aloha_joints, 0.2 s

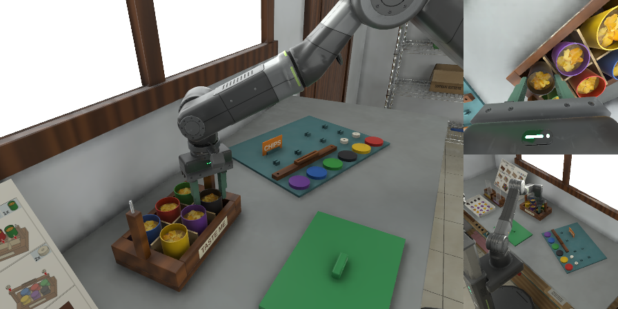R joints -29 70 46 0 64 60, 695 283 80, 0 0 -100, 50 87 0, 55. Torso joints 531. Base. Camera 299 759 526, 50 -73 -48, -84 -54 -5
[-0.514, 1.222, 0.795, -0.003, 1.126, 1.040, 0.50, 0.531, 0.000, 0.000, 0.000]

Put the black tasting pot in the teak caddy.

[-0.513, 1.224, 0.792, -0.004, 1.127, 1.040, 0.59, 0.531, 0.000, 0.000, 0.000]
